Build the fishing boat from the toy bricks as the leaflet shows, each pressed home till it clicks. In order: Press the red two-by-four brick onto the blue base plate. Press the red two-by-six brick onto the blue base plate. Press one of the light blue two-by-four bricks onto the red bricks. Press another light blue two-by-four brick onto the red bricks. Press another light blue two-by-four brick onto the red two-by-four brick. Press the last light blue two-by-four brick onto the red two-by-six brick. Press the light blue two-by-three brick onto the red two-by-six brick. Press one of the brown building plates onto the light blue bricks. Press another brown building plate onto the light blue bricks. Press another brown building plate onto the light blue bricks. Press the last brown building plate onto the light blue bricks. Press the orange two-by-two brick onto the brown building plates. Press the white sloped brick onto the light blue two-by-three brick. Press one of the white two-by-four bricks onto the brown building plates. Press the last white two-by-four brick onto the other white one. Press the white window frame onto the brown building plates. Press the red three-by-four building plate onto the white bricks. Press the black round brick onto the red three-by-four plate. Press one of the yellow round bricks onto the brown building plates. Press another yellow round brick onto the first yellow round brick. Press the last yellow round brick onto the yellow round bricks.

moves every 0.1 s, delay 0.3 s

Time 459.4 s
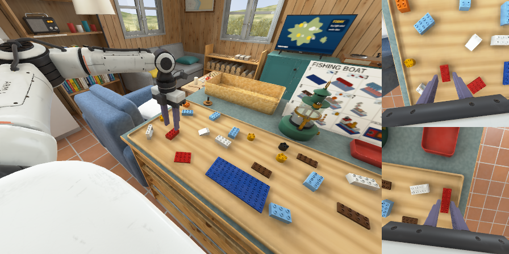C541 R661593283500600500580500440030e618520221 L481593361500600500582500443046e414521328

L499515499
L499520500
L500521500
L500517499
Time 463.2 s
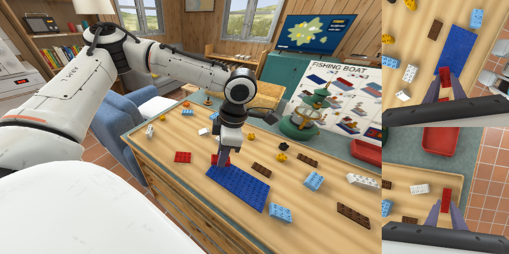C541 R661592283500600500580500440030e618520221 L530594316500600500482500402030e457514336

L527501476500518499500
L526502477500517499500
L521504481500514500500
L515506486500510500500
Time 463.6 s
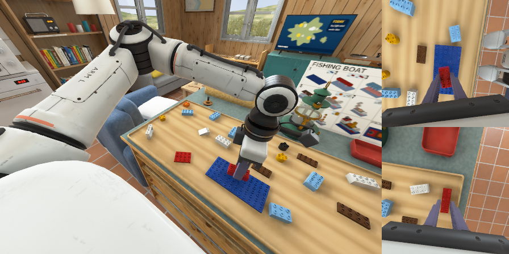C541 R661593283500600500580500440030e618520221 L542594305500600500455500411030e472513333

L508509492
L503509498500501499500
L501505500
hold
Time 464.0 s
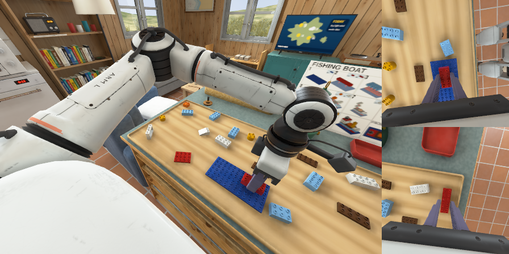C541 R661593283500600500580500440030e618520221 L551596297499600500439500421030e484515329

hold
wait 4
R500506498 L499504501
R500512497500499500500 L499508502e499501501
R500516498 L499507501e500500500
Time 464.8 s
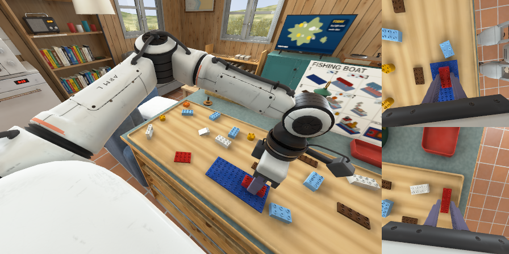C541 R661593283500600500580500440030e618520221 L551598297500600500439500421030e485517329

R500517500e503511499 L499504501500501500500
R500514500 L500502500
R500508500500500500483 L501501499
R500504500
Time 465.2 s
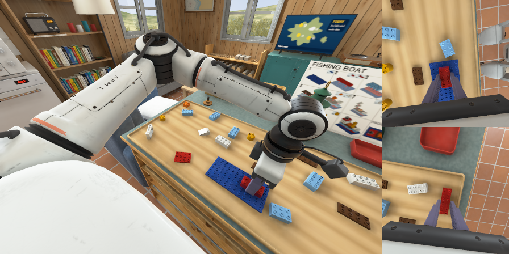C541 R661597282500600500581500441030e619522220 L551601298500600500439500421030e485517330

R500501500 L501501501
hold
L500502501
L499508500
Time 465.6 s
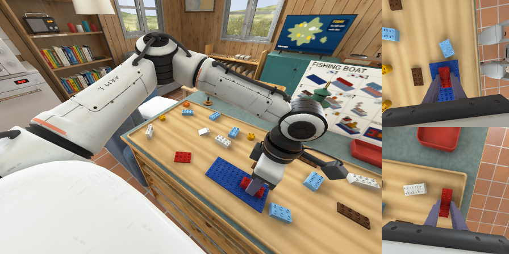C541 R661601282500600500581500441025e620524220 L551601297500600500438500422030e485517330

L499515500
L499515500
hold
L499507500
